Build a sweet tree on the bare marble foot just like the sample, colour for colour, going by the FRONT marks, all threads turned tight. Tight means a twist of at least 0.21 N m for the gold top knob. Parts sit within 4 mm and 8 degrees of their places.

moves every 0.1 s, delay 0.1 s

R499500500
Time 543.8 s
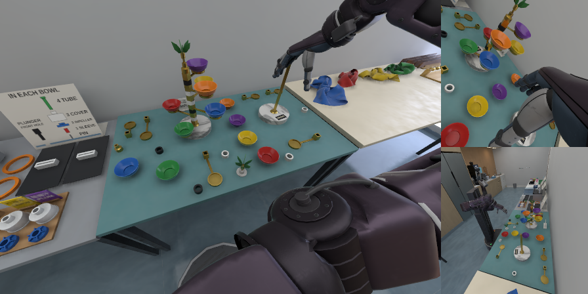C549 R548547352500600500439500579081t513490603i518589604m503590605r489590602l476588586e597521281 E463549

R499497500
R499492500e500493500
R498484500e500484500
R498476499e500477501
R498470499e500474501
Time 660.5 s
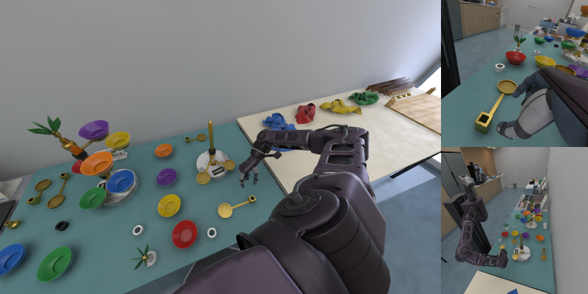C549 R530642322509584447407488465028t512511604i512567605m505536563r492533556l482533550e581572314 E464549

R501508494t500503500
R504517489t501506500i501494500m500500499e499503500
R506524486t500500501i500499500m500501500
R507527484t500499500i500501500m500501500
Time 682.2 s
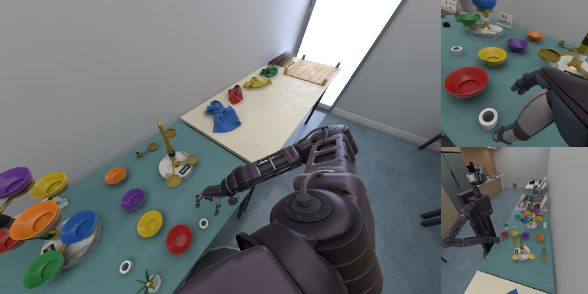C549 R488645297478585452409500542061t513504604i520575605m505579605r491534555l482533550e576575318 E464549

R495519488i500497500m500495500
R495519488t500503500m501500500
R495518488t500508500i500497500m500499500r500500499l500500499
R495517489t500503500i500499500m500498500r500499500l501500500
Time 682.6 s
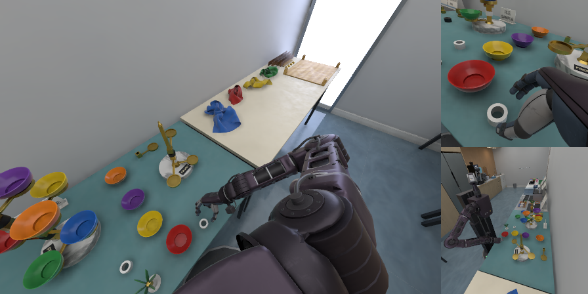C549 R486651293478585452409500542048t513510604i520570606m505571605r491534555l482533550e574582316 E464549

R495515490t500498500l500500501
R496512493r500500501l500500501
R497508495
hold
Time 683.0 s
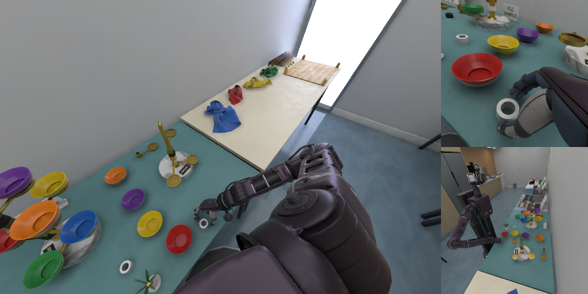C549 R484657289478585451409500542045t512512605i520568606m505569605r491533556l482533550e572588314 E464549

Rt500499500
hold
hold
Rt500505500i500495500m500495500
hold
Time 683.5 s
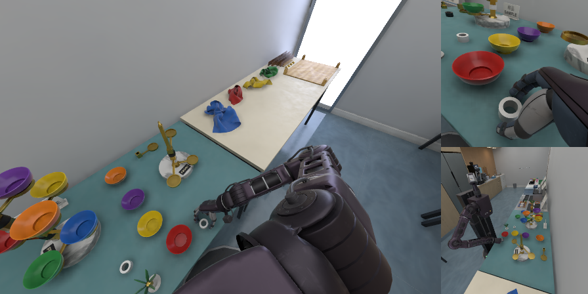C549 R484658289478585452409500542046t512510605i520568606m505569605r491534556l482533550e572589313 E464549

Rt500505500i500495500m500495500
Rt500504500i500494500m500495500
Rt500504500i500494500m500495500
Rt500504500i500494500m500495500
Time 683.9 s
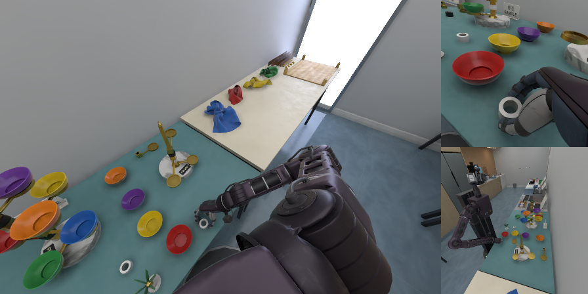C549 R484658289478585452409500542032t513516605i520561606m505562605r491534556l482533550e572589313 E464549

Rt500501500m500495500
Rt500502500m500499500
Rt501509499i500495499m500497499r500500499l500500499
Rt501517496i499493498m500495498r500500497l501500498
Rt502520495i499491497m499492497
Rr500500497l501500498
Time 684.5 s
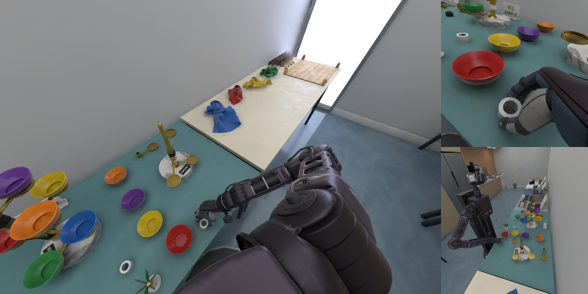C549 R484658289478585452409500542027t513518605i520558606m506559605r491534554l482533549e572589313 E464549

Rt502519495i499488497m499490497l501500498
Rr500500498
Rr500500498l500500498
hold
Ri498490497m500491497r500500498l500500498
hold
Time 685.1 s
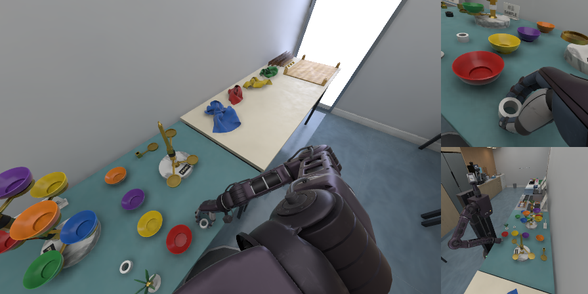C549 R484658289478585452409500542027t513518605i520557606m505558605r492533550l482533545e572589313 E464549

R500496499r500501498l500501498
R499490499
R499480500
R498471502
R497459505r500501499l500501499
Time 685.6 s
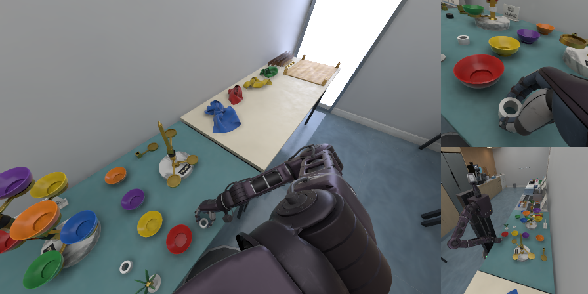C549 R484655289478585452409500542027t513518605i520557606m505558605r492534548l482534544e573587314 E464549

R494449509
R492442514
R490437517e502462514
R488433520t501520494r500501499
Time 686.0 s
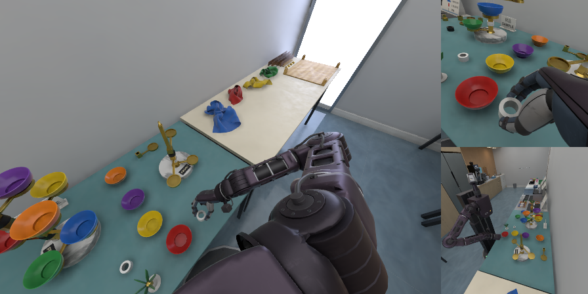C549 R482638292478585452409500542027t513518605i520557605m505558605r492535548l482535543e575578317 E464549

R488432521
R488432522
R488432522
R487431522
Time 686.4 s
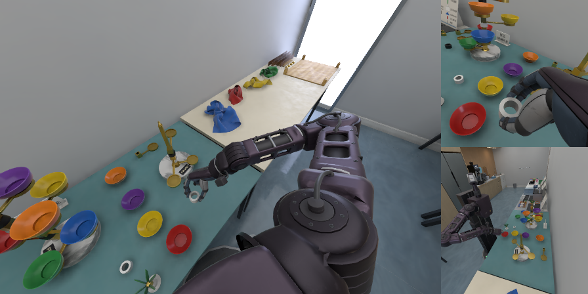C549 R479613300478585452409500542027t512519604i520557605m505558605r492536547l482535543e575565321 E464549

R487432522
R486433523
R485437525
R482446530
